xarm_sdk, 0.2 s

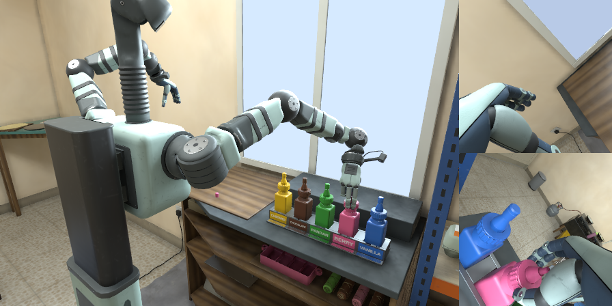R 472 -440 151, 0 0 -100, -98 -22 0, 35, tips 12 14 104, 20 62 105, 6 62 105, -9 36 47. L 441 331 394, 0 0 -100, -99 -17 0, 81, tips 13 10 103, 18 -89 104, 3 -89 105, -11 -90 102. Base. Camera -389 -678 593, 73 61 -32, 63 -77 -2
right.set_servo_cartesian([472.0, -440.5, 150.8, 179.9, -0.2, -77.2])
right.set_gripper_position(369)
right.move_thumb(11.9, 14.4, 104.4)
right.move_index(20.0, 62.2, 105.2)
right.move_middle(5.5, 61.9, 105.0)
right.move_ring(-9.1, 36.1, 46.9)
left.set_servo_cartesian([441.0, 331.2, 393.8, 180.0, 0.1, -80.3])
left.set_gripper_position(850)
left.move_thumb(12.6, 10.3, 103.3)
left.move_index(17.7, -89.0, 104.3)
left.move_middle(3.4, -89.5, 105.3)
left.move_ring(-10.6, -90.1, 102.1)
base.move(0.0, 0.0, 0.0)

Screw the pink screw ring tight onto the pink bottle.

right.set_servo_cartesian([472.7, -439.4, 150.2, 179.9, 0.2, -105.7])
right.set_gripper_position(213)
right.move_thumb(14.6, 34.6, 100.2)
right.move_index(18.7, 52.4, 103.3)
right.move_middle(5.3, 52.8, 102.1)
right.move_ring(-9.1, 36.1, 46.8)
left.set_servo_cartesian([440.8, 331.2, 393.9, 180.0, 0.2, -80.3])
base.move(0.0, 0.1, 0.0)
